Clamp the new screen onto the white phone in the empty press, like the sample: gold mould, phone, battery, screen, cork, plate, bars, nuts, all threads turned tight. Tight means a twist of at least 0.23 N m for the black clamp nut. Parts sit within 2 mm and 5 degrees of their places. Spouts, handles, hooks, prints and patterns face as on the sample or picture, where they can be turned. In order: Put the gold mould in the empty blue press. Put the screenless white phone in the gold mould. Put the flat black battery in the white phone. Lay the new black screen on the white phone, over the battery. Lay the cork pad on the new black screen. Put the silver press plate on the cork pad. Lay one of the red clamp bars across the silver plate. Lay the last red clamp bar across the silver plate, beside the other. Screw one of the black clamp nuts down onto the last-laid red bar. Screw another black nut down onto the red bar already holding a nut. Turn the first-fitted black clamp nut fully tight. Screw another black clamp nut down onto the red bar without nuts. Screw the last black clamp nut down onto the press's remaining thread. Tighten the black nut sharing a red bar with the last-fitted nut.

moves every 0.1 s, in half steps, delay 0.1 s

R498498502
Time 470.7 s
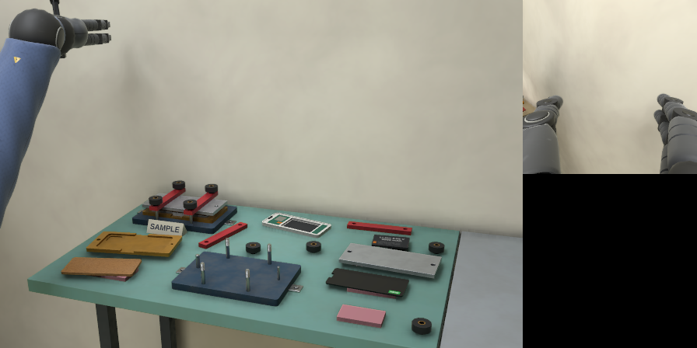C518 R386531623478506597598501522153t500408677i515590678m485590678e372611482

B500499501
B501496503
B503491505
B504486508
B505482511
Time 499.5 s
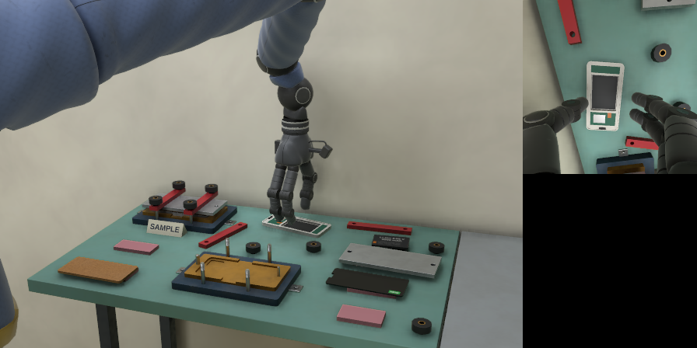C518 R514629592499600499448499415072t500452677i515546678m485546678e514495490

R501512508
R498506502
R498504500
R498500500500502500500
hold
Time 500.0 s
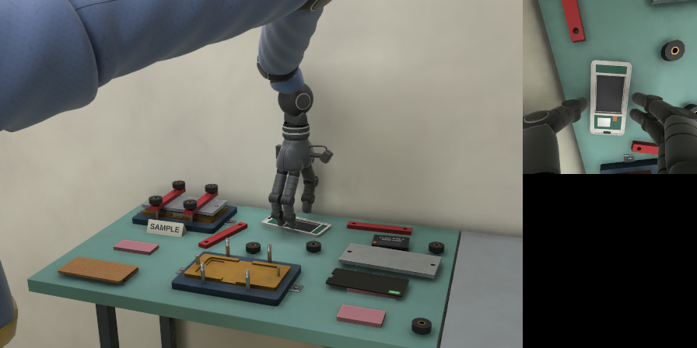C518 R515632593500600500448500415072t500452677i515546678m485546678e513498492

hold
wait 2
R494502499502500500500t500505500i500495500m500495500
R492508499504500502500
R494510497t500505500i500495500m500495500
R498506500t500505500i500495500m500495500
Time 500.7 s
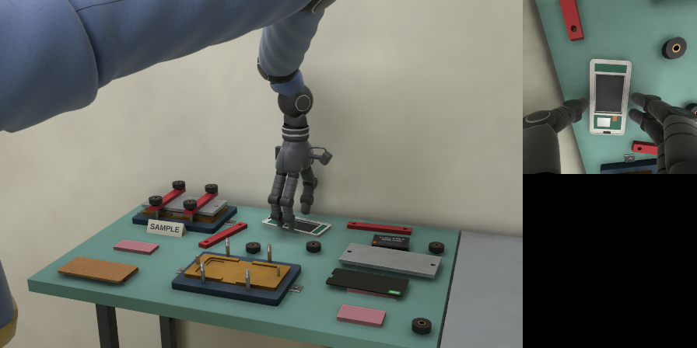C518 R514633593499600501447500415065t500455677i515543678m485543678e514499491

R498502502t500505500i500495500m500495500
Rt500506500i500495500m500495500
Rt500506500i500495500m500495500
Rt500506500i500495500m500495500
Rt500506500i500495500m500495500
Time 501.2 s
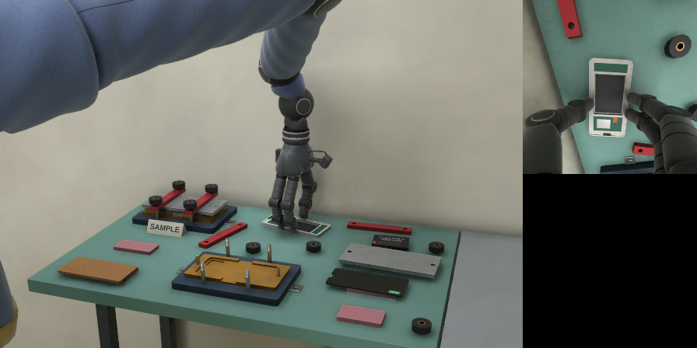C518 R514634593499600501447501415051t500463677i515536678m485536678e515500491

Rt500506500i500495500m500501500
Rt500505498i500497499m500497499
Rt500510497i500493498m500493498
Rt500515495i500488497m500488497
Rt500516495
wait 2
R496486498
R493472491
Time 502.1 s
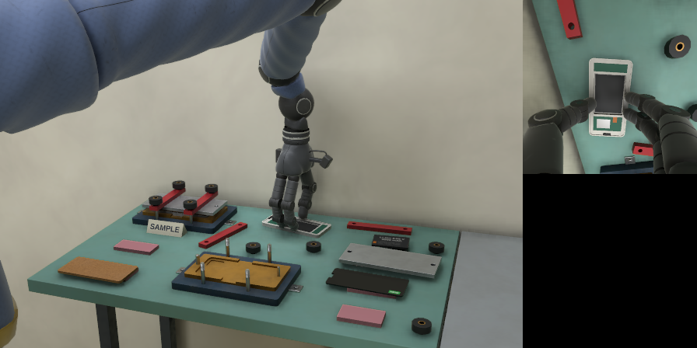C518 R514634593499600501447500415047t500466677i515535678m485535678e515500491

R483454472500498500500
R472446449500494500500
R462448425500492500500
R454458408498492500500e535452441
R451468400498492500500e533456441
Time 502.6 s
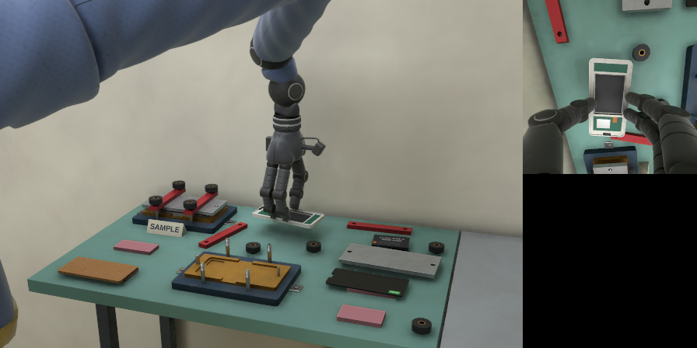C518 R508623581499600502450501413046t500466677i515535678m485535678e521490482

R449474400498492500500e533464441
R449476398498490502500e531470441
R447474398496490502500e529470441
R447476398496492502500e524474444
R447476398498492500500e522474444
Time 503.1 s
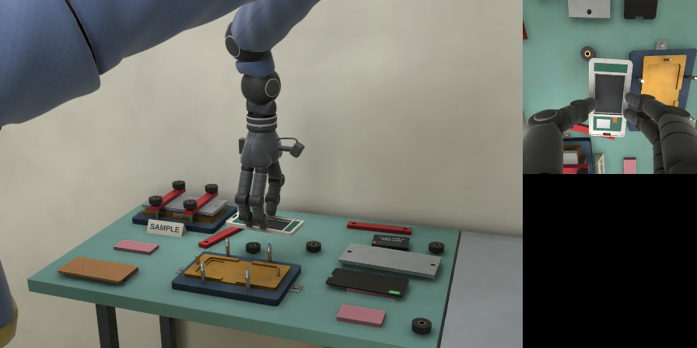C518 R496617554500600501458501409046t500466677i515535678m485535678e529478464

R447484398498490500500e522480448
R452492406498490502500e519488456
R462516425496494502500
R472536447496496502500
R485544474
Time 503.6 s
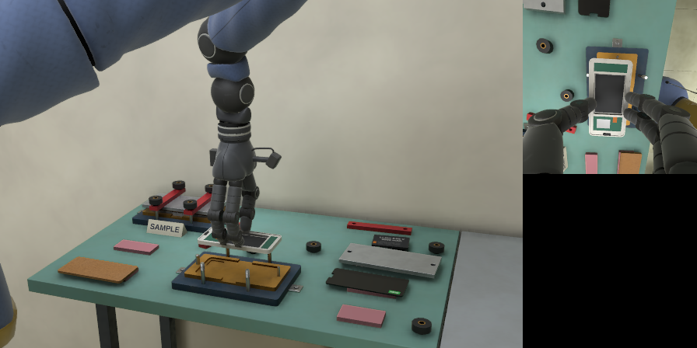C518 R484617531500600501464501407046t500466677i515535678m485535678e534473452

R493542491
R498532500500500500500
R496524500
R496514500
R498508500
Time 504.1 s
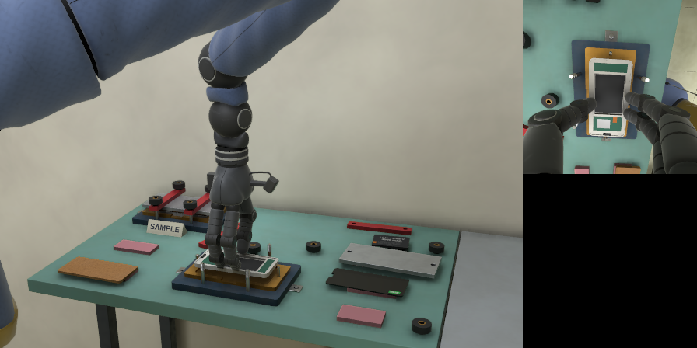C518 R484626528500600500465500406046t500466677i515535678m485535678e536481454

R498504502
hold
hold
R498498500
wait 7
R498498500
R498500500
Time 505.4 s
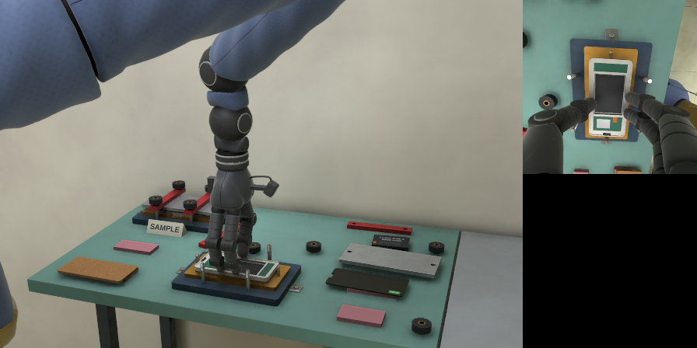C518 R484628529500600500465500406046t500466677i515535678m485535678e537482454

R498502500
R498502502
R498502502
R498504500
Re498502504
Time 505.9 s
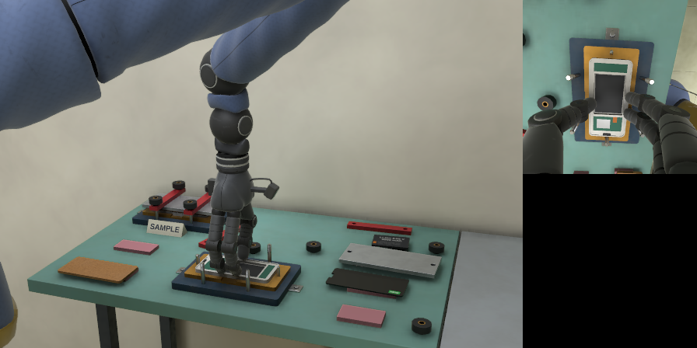C518 R484629529500600500465500406046t500466677i515535678m485535678e537483455

R498502500
hold
R498496500500500500500
hold
R498498500
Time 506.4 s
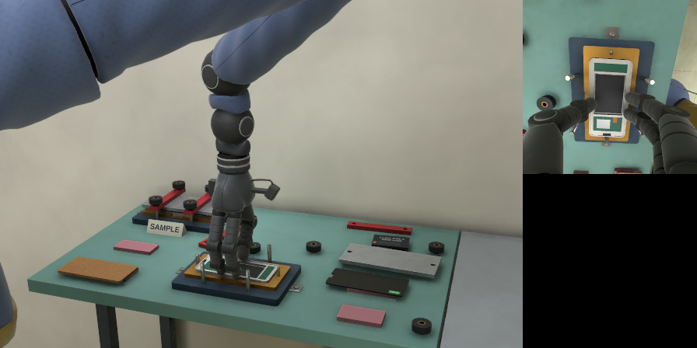C518 R484630529499600500465500406046t500466677i515535678m485535678e537483454

hold
hold
hold
R498492500
R498490500
hold
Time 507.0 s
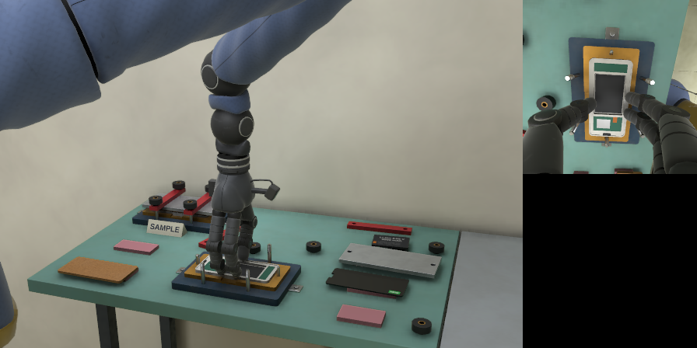C518 R484630529499600500465500406046t500466677i515535678m485535678e537483454

hold
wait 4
R496496502498500498500
hold
R496500502
R498502500
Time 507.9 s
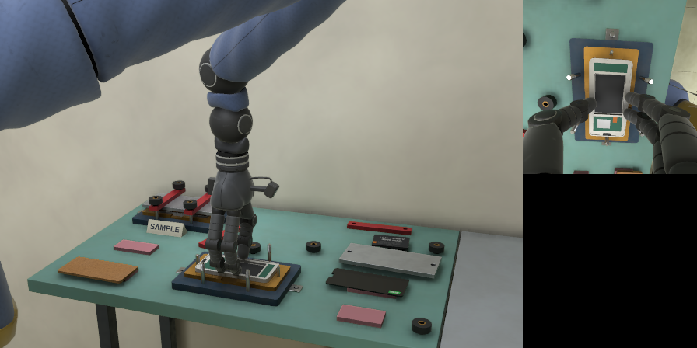C518 R484629529500600500465500406046t500466677i515535678m485535678e536483455

R498504500
hold
R498502500
R498498500
hold
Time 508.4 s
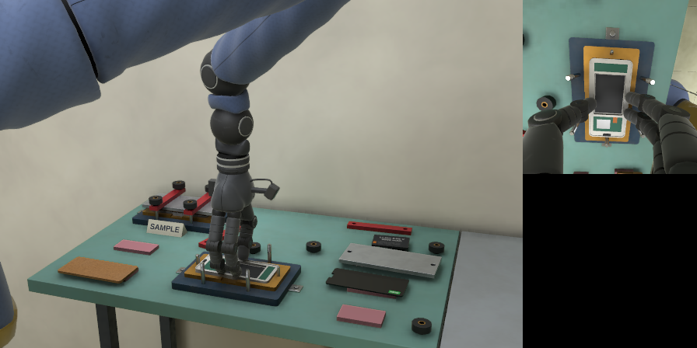C518 R484630529500600500465500406046t500466677i515535679m485535678e537484455

hold
hold
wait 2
R496492502
R496488502
hold
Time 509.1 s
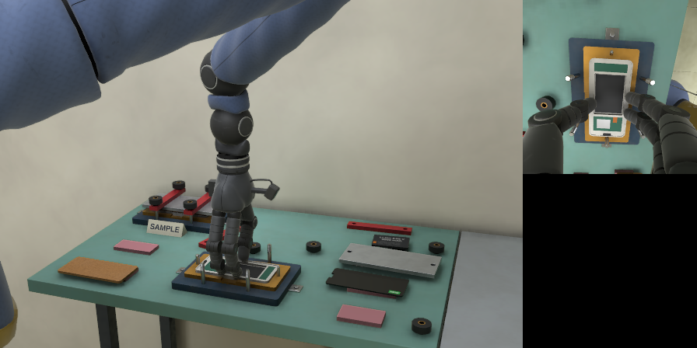C518 R484630529500600500465500406046t500466677i515535678m485535678e536483455

hold
hold
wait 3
R498496498
R498498498
R498500500
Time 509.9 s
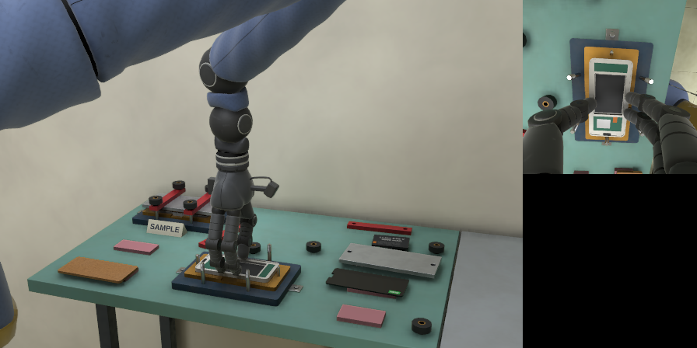C518 R484629529500600500465500406046t500466677i515535678m485535678e536483455

R498502500
R498504500
hold
R498500500
hold
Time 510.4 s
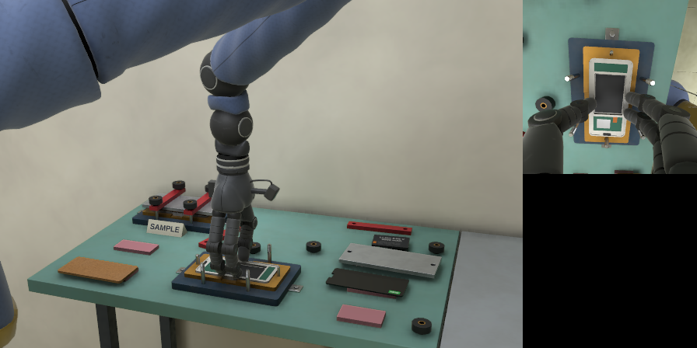C518 R484630529500600500465500406046t500466677i515535678m485535678e537484455

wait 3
R496498502t500514496i500488497m500489497
Rt500507498i500494498m500494499
Rt500499500i500499500m500499500
R498498500t500496500i500501500m500501500
Rt500496500i500502500m500502500
hold
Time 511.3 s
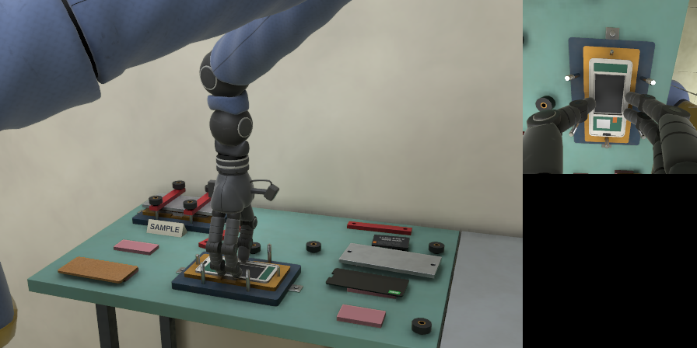C518 R484630529500600500465500406049t500464677i515535678m485535678e537484456

Rm500501500
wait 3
R498492500
R498480500
R508462505
R523446513500498500500
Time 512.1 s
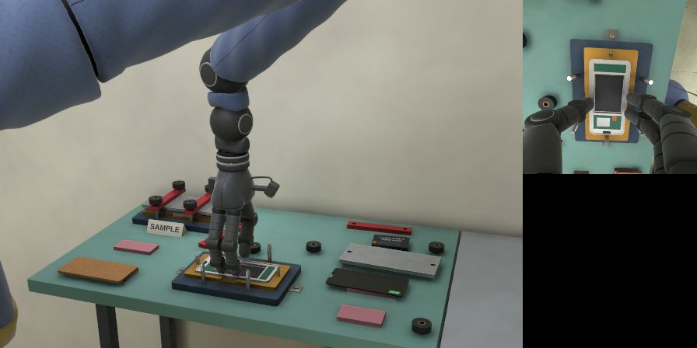C518 R484628529500600500465500406052t500462677i515537678m485536678e537483455

R554450524e503470472
R588468538500498500500e504484478
R609490548500496500500e508504487
R617504553500496500500e506514499
R617510551500496500500e503520510
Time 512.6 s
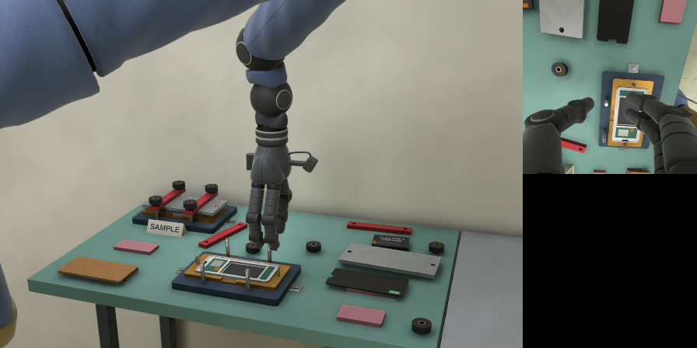C518 R505620538499600500467499405052t500462677i515537678m485536678e537477450

R617510553502496498500e509536509
R615510551e515556510
R617512551502496498500
R617512551
R615510553500496496500e496554538
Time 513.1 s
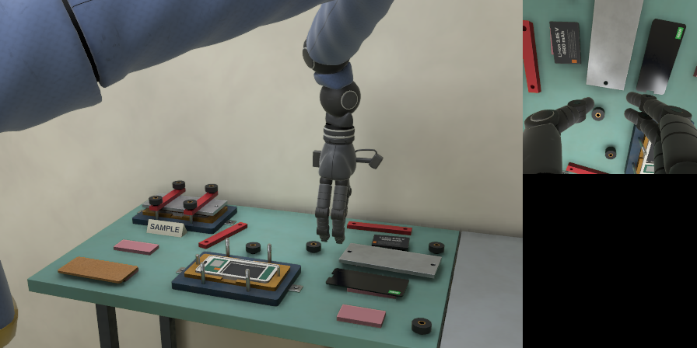C518 R537623552498600500471499404052t500462677i515537678m485536678e539486452

R603512548e496562540
R590516538502498496500e491552541
R567518530502498496500
R546518521
R525516515e496540522
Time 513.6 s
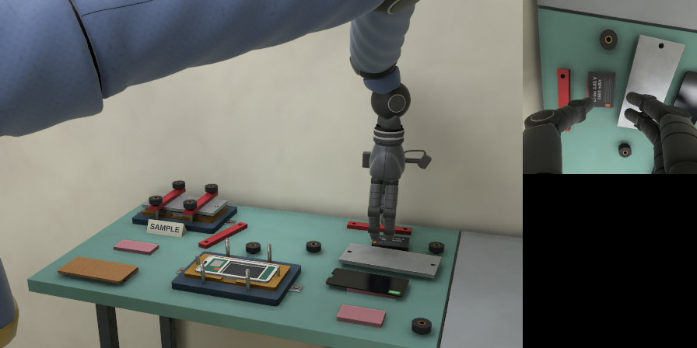C518 R561628562499600500473500404052t500462677i515537678m485536678e537497462

R513516508500498498500e501544512
R506514503e501538510
R500506502
R496500500
R496500500
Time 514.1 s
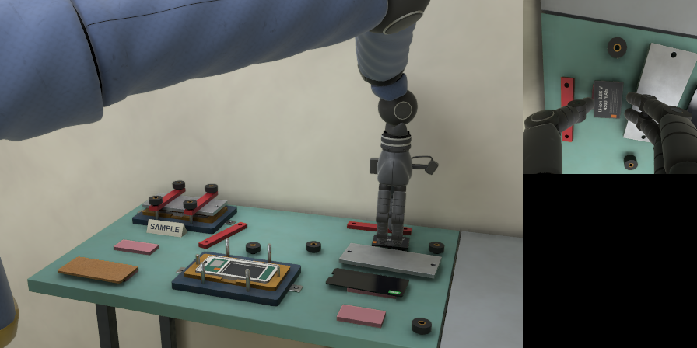C518 R564631564499600500474500404052t500462677i515537678m485536678e537504464

hold
hold
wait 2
R498502502t500505500i500494500m500495500
R498506502
R498508502t500505500i500494500m500495500
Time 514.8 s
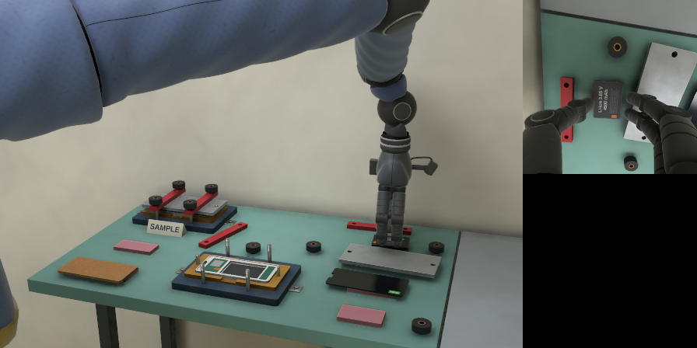C518 R564632564499600500473500404050t500463677i515536678m485536678e537504464

R498506500t500505500i500494500m500495500
Rt500505500i500494500m500495500
Rt500505500i500494500m500495500
Rt500505500i500494500m500495500
Rt500505500i500494499m500495500
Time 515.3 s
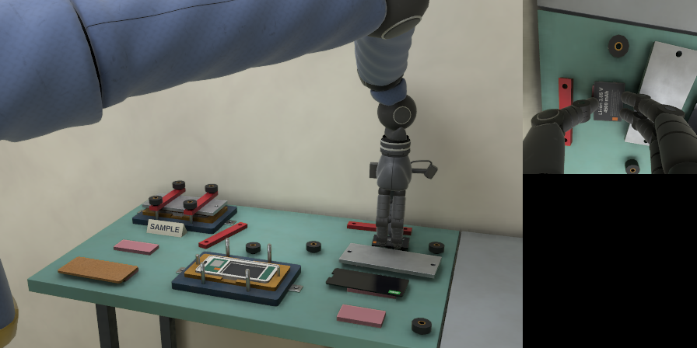C518 R564634564500600500473500404034t500471677i515527679m485527678e537505465

Rt500501500i500493499m500495500
Rm500499500
Rt500504499i500497499m500497499
Rt500508498i500495498m500496498
Rt500510497i500493498m500494498
Rt500510497
R496498500i500493498
R496486500t500509497i500494498m500495498
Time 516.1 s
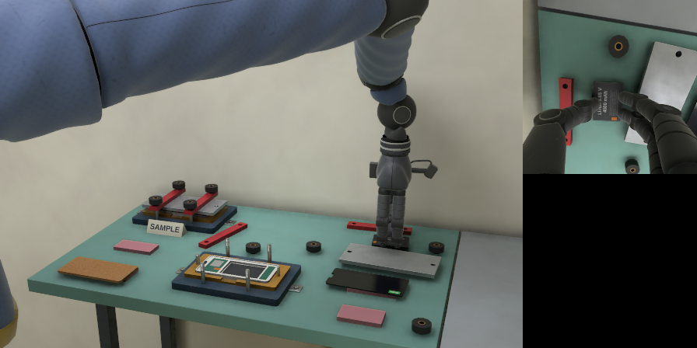C518 R564634564500600500474500404030t500472677i515524679m485525678e537505465

R494472499t500508497
R481448492t500507498
R460436481i500495498m500495499
R431442468500502500500
R408460458500504500500
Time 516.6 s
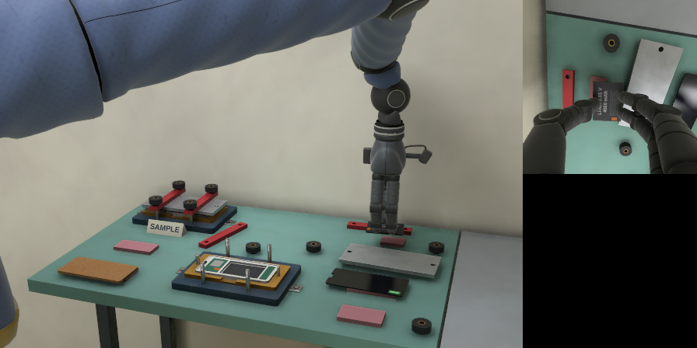C518 R559623562500600501473501404030t500472677i515524678m485525678e538499460

R399478453500504500500m500496499
R393488452500504502500i500495499e514486463
R393492452498504502500
R391490450498504502500
R391490450498506502500
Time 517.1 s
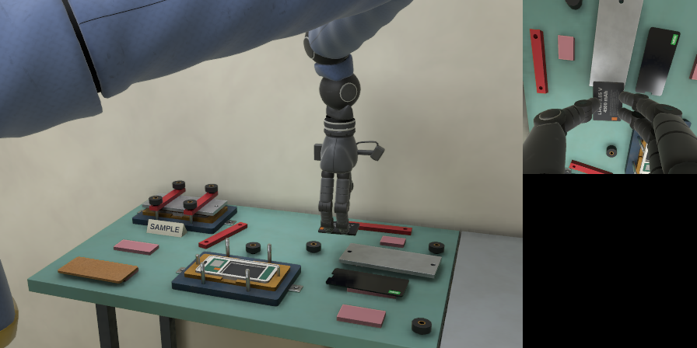C518 R532619549501600501470501405030t500472677i515525679m485525679e543492448

R391492450
R393492450498504502500e505498489
R391492450498504504500e503496492
R393494452498504502500e500500500
R398502454498504502500e499508506
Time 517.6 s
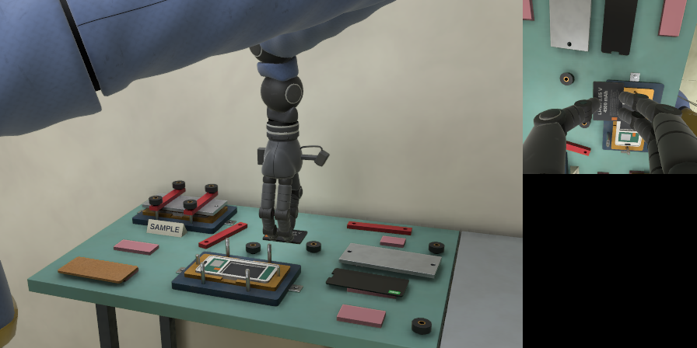C518 R505617535501600501466501406030t500472677i515525679m485525679e544490443

R414512462e501514508
R431524468498502502500e501520512
R456534479498502502500e503528512
R475536489e505532509
R490530497e503524506
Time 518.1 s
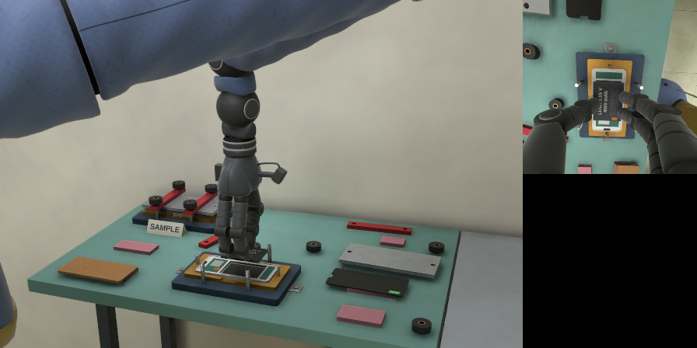C518 R487623527500600500464500407030t500472677i515525679m485525679e544493446

R496524500
R498516502
R496510500
R496504500
R498502500
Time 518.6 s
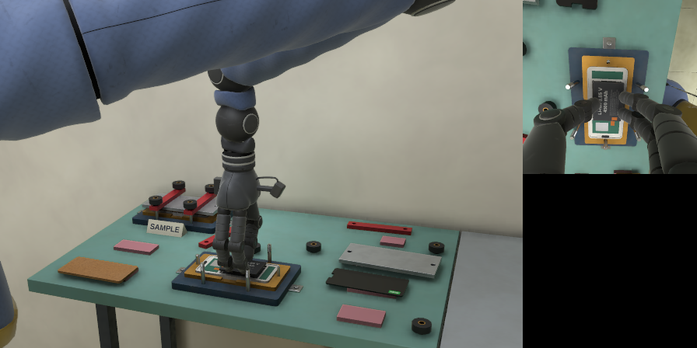C518 R487628527500600500464500407030t500472677i515525679m485525679e544497448

hold
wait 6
R498498502
R498498504
R498500504
R498502502500498500500
